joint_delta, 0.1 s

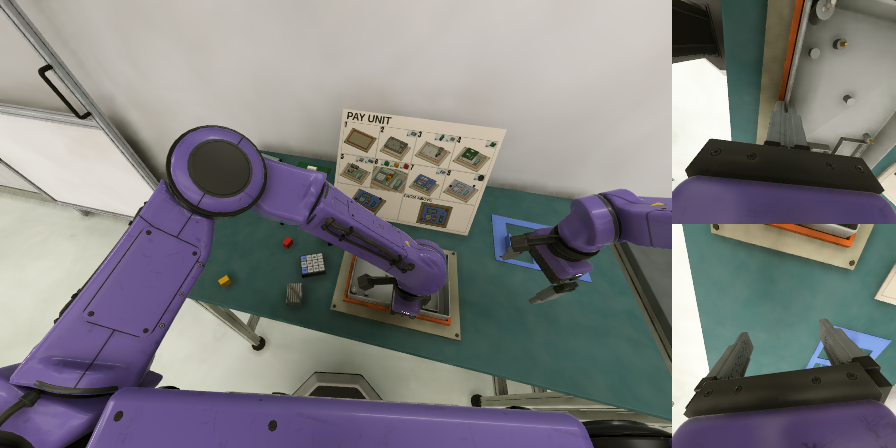R joints 170 37 -18 124 118 50 -103, 379 -400 118, -1 0 -100, 98 21 -1, 94. L joints 113 -15 59 95 -50 -63 13, 327 -131 37, 1 0 -100, 98 -19 1, 3. Torso joints 787. Base. Camera 124 3 633, 59 3 -81, 5 -100 0

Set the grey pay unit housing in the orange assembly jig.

L499500500498500499499513 B500500500
